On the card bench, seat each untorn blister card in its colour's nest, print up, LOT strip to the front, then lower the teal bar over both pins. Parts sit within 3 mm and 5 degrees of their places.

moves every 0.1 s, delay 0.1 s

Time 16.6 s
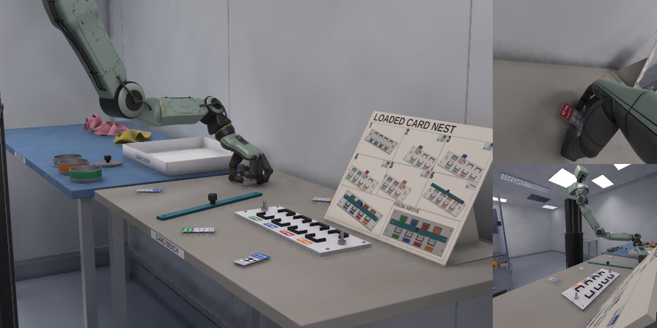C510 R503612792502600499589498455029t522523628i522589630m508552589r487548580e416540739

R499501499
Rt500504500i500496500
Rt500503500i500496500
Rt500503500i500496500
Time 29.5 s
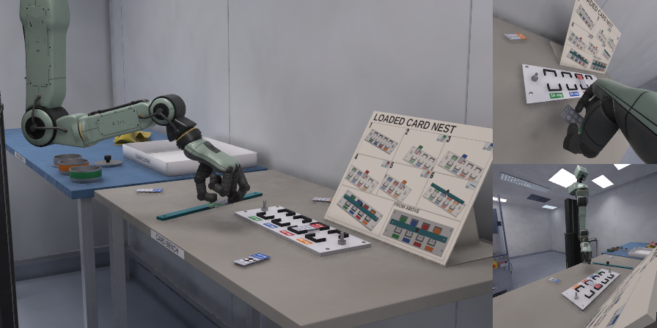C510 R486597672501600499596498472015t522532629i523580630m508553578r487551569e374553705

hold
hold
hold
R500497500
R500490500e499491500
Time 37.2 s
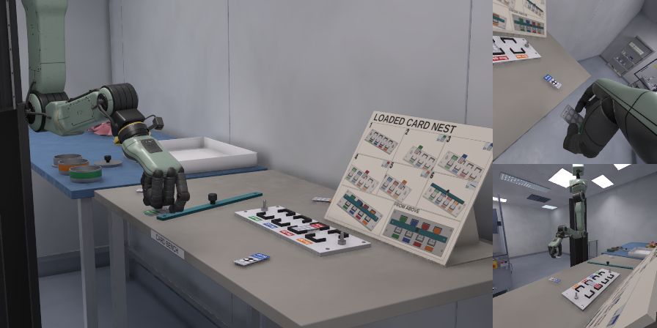C510 R458587615501600499570498429015t522532629i523580630m508553578r487551569e377543698

B485500502
B471500504
B460500506
B452500507
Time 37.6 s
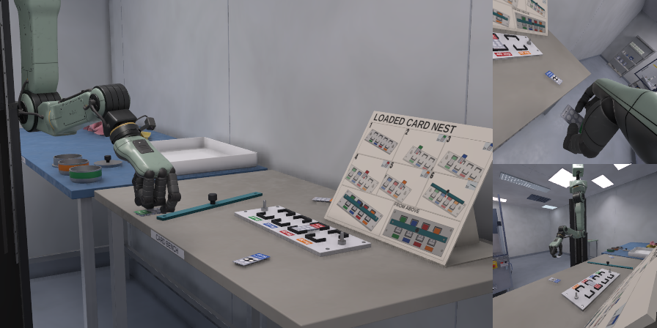C510 R448587618501600499571499429015t522532629i523580630m508553578r487551569e366543701

B449500508
B449500508
B454500507
B463500506
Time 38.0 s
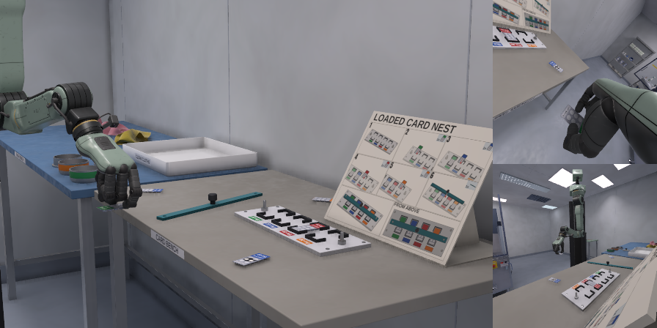C510 R428587626501600499572498431015t522532629i523580630m508553578r487551569e345543706

B475500504
B488500501
B497500495
B501500485
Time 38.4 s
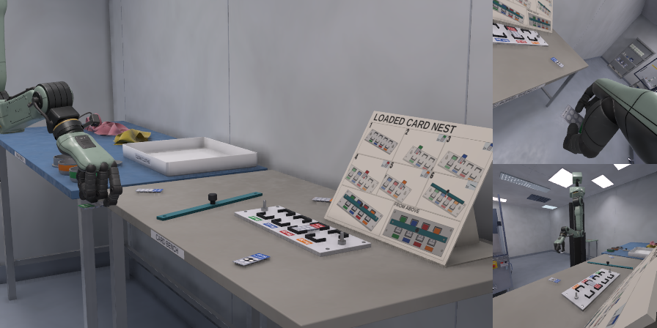C510 R421587628502600499573498431015t522532629i523580630m508553578r487551569e338543708

B501500473
B500500463
R497499500 B500500454
B500500447
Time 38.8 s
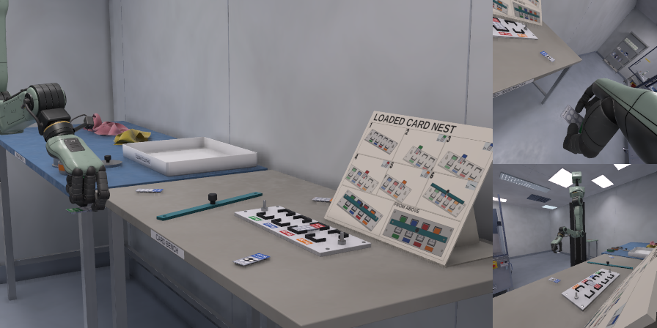C510 R413587617501600499565498424015t522532629i523580630m508553578r487551569e339543706

R500500499 B500500442
B500500440
B500500440
B500500442
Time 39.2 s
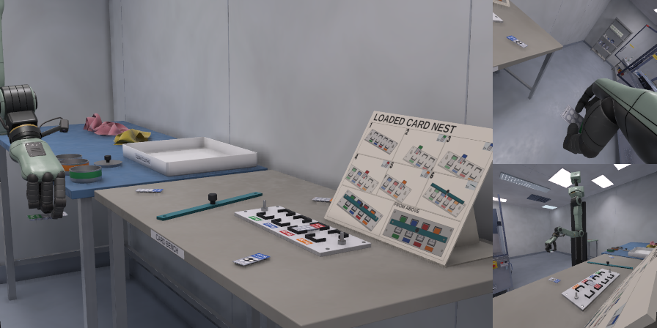C510 R398587604501600499552499415015t522532629i523580630m508553578r487551569e339543705

B500500446
B500500453
B500500462
R501500500 B500500472
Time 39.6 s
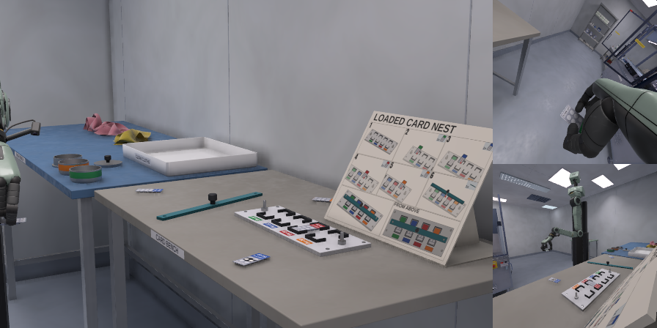C510 R380587594501600499537499407015t522532629i523580630m508553578r487551569e338543702

R501500500 B500500483
R501500501 B501500495
B506500502
B513500506
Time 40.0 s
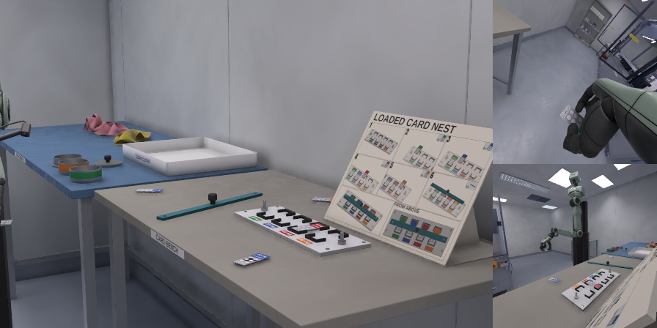C510 R377587592501600499534498406015t522532629i523580630m508553578r487551569e338543702

B521500508
B529500511
B536500513
Rt500501499i501496498 B543501516
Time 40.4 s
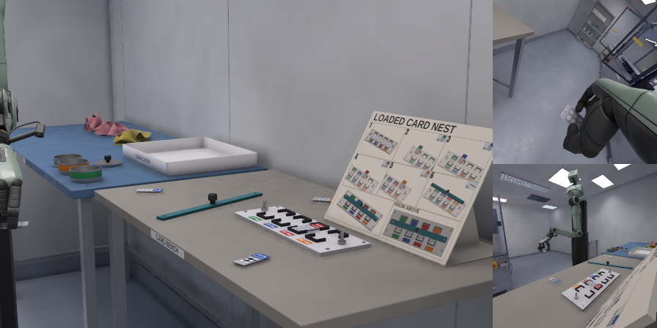C510 R391587586501600499537498407015t522532629i523580630m508553578r487551569e349543694

B548501518
B553501518
B557501520
B560501521
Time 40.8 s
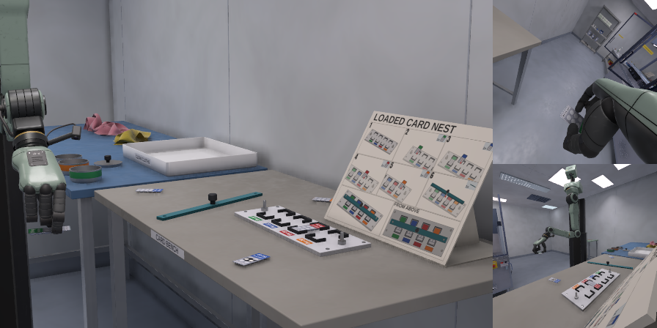C510 R412587578501600499542498409016t522531629i523579630m508553578r487551569e362543685

B562501522
R501500500 B562501523
B562501523
B560501522
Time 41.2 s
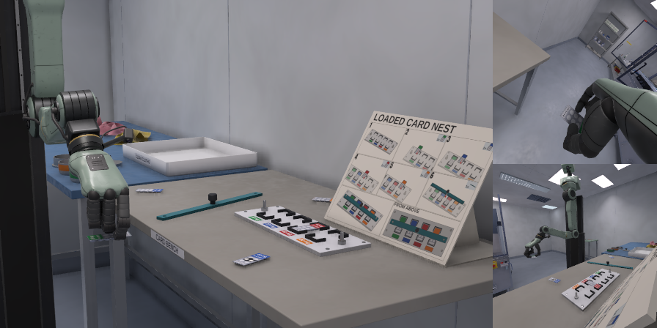C510 R443587567501600499548499412016t522531629i523579630m508553578r487551569e385543672

B557501521
B553501519
B549501518
B544501516
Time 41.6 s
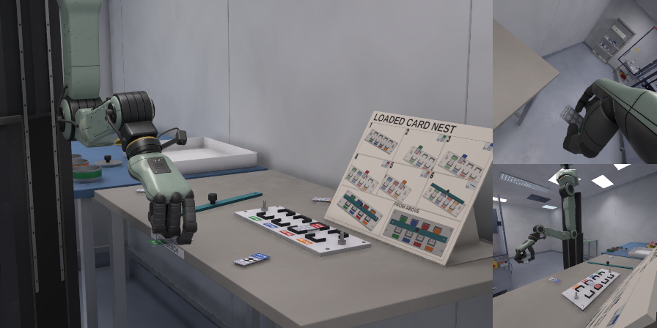C510 R471587560501600499553499415016t522531629i523579630m508553578r487551569e407543660

B538501513
B530500510
B523500507
B515500505
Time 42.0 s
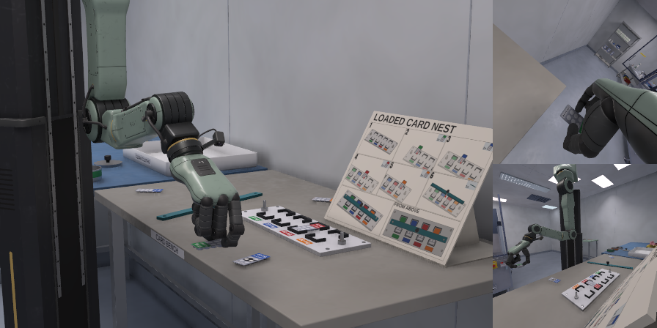C510 R490587556501600499557499418016t522531629i523579630m508553578r487551569e425543652

hold
hold
hold
hold
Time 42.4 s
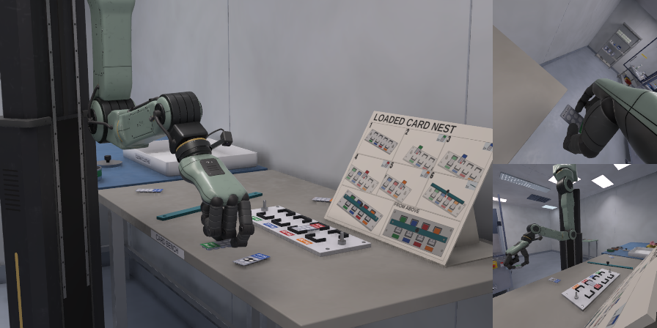C510 R491587556501600499557498418016t522531629i523579630m508553578r487551569e426543652

hold
hold
hold
hold
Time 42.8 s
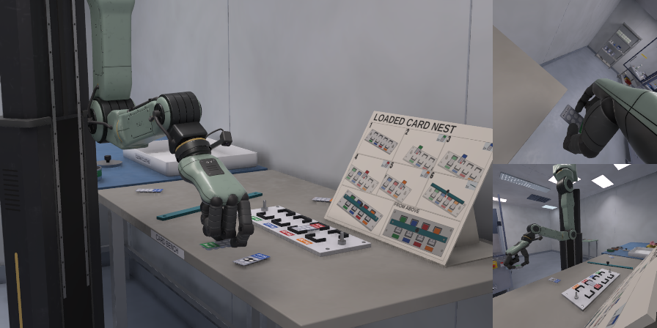C510 R492587556501600499557499418016t522531629i523579630m508553578r487551569e426543652

R502500507500495500500
R506501516500488500500
R511503526500481500500
R514504534500475500500
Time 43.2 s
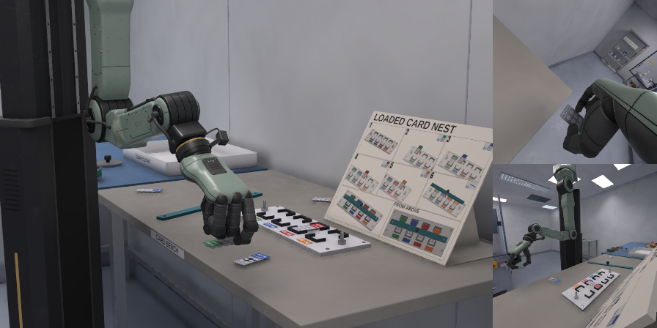C510 R493587561501600499567498425016t522531629i523579630m508553578r487551569e425542653

R515503538500472500500
R516503539501471499500
R516504539501471499500
R515504540501470500500
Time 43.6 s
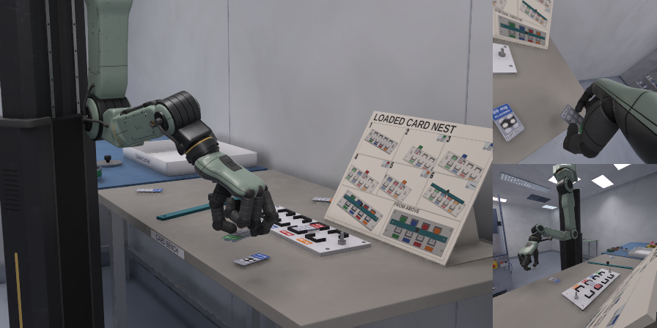C510 R501589579501600498593498464016t522531629i523579630m508553578r487551569e422542657

R514504541501470500500
R514504541501470499500
R513504541502470500500
R512504541502471500500
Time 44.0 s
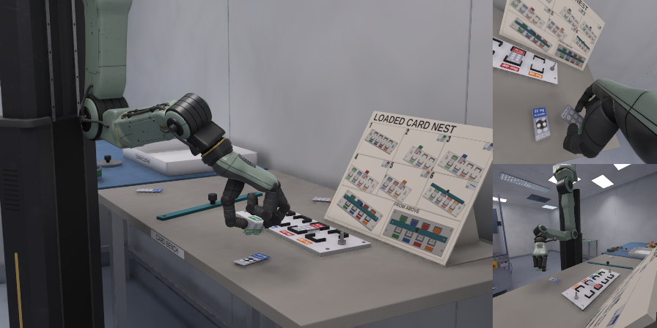C510 R506591595502600499600499503016t522531629i523579630m508553578r487551569e421542657

R512504542501471500500
R511503542501471500500
R510503542502470500500
R510504542502470500500
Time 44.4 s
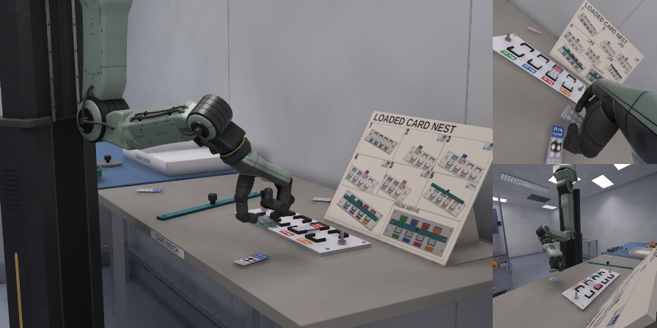C510 R511592616501600500586499551016t522531629i523579630m508553578r487551569e422542652

R509504542501470500500
R508503543501471500500
R508503544502471500500
R507504544502470500500
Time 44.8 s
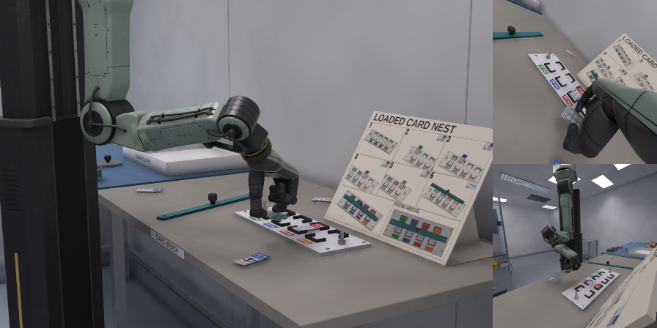C510 R515594635501600500555499583016t522531629i523579630m508553578r487551569e426543647

R506504543501470500500
R506503543501471500500
R505503544502471500500
R503504544502471500500
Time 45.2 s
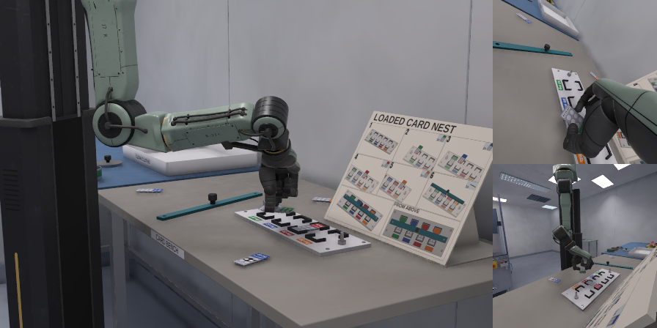C510 R517596654501600501514499599016t522531629i523579630m508553578r487551569e434543643

R503503545501471500500
R503503545501470501500
R502504545501470501500
R502505544501472500500
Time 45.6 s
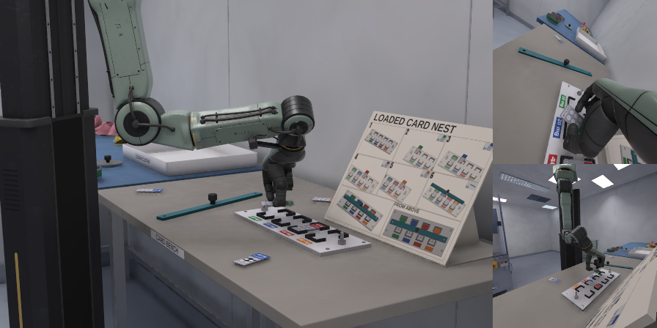C510 R518597671500600501474499597016t522531629i523579630m508553578r487551569e443542643

R501506539501475500500t501502498i500497499
R500507533501478501500
R500509522501485501500
R501511511501493500500
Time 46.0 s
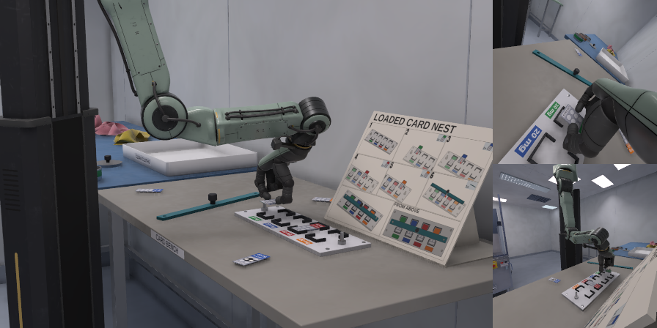C510 R518601688499600501440499580016t523532628i523580630m508553578r487551569e457540649

R501508504
R500502501
hold
hold
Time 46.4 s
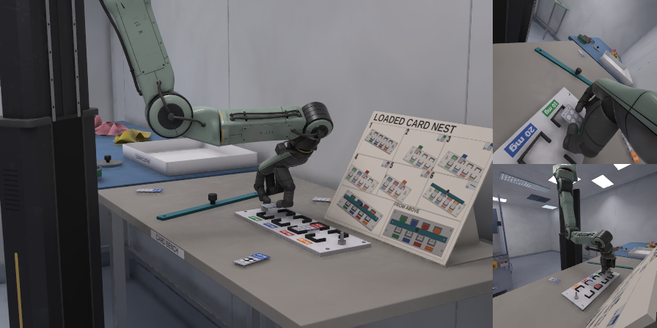C510 R518603689499600501439498579016t523532628i523580630m508553578r487551569e457539649

hold
R500502499
R500505499
R499506499
R500505499
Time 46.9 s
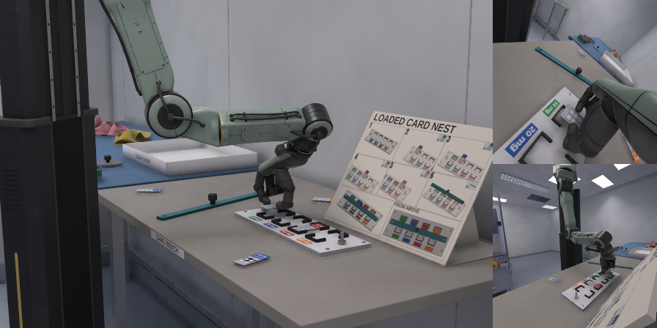C510 R518604689499600501439498579016t523532628i523580630m508553578r487551569e457539649

R500505499
R500505499
R499505499
R499505499
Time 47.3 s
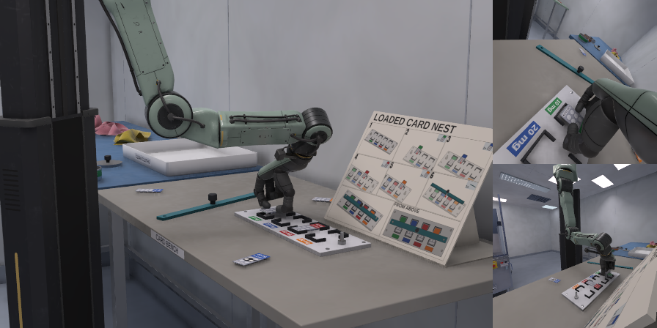C510 R518607688499600501439498579016t523532628i523580630m508553578r487551569e457539649

R500505500
R500505500
R500503500
hold
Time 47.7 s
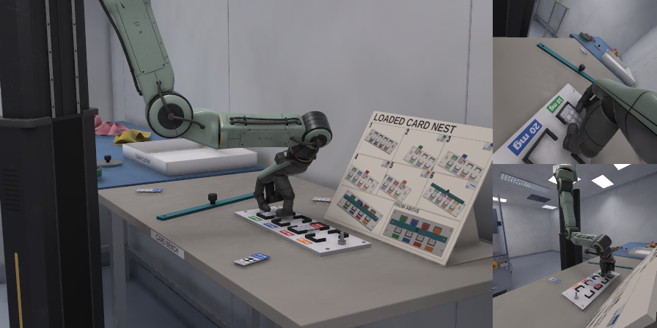C510 R518609688499600501439498579016t523532628i523580630m508553578r487551569e458539649

hold
Rt500501500i501497500
R499500500t500501500i500499500
Rt500499500i500501500
R499500500
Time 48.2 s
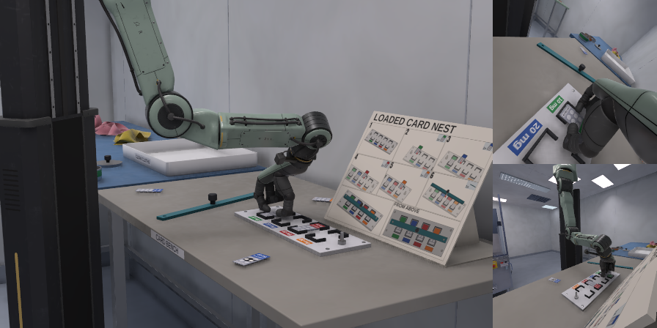C510 R518609688499600501439498579016t523532629i523580630m508553578r487551569e458539649

Rt500498500i500502500
R500498500
R500490500t500496500i499505500
R498480502t500493501i499509500m500499504r500499504
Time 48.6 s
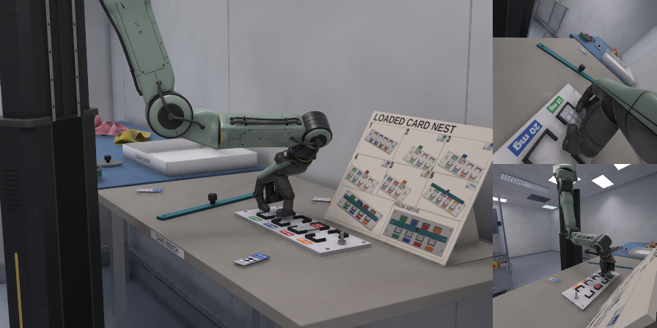C510 R518607688499600501439498579020t523529628i523583630m508553578r487551569e457539649

R491472512501502499500t499494500i499507500m500500507r500499506
R481468524502505497500m500499508r500498507
R471477535506508493500m500500507r500499506
R466489542511509490500r500499504
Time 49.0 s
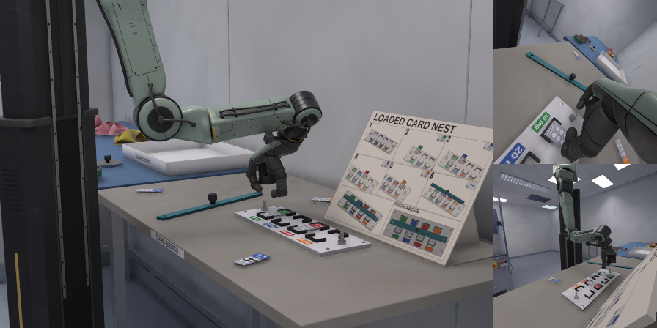C510 R512596696503600504443499582028t522523628i522590630m508552585r487549576e451541649

R464496543516509488500m500501503r500500503
R465499541519509488500
R465500538521508491500
R465500537522507493500
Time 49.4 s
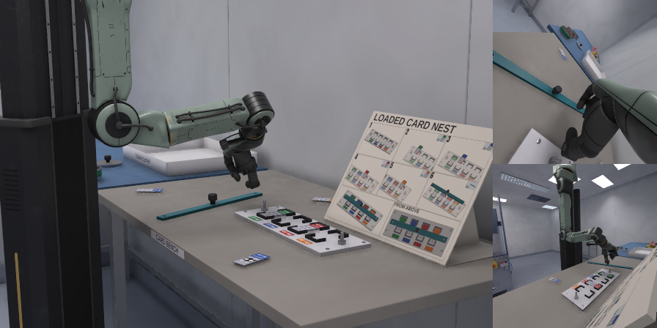C510 R497594715521595524454488588029t522523628i522590630m508553589r487548580e428543643

R463500538522507497500
R461500538520507502500
R461501537514507507500
R463501534508506510500
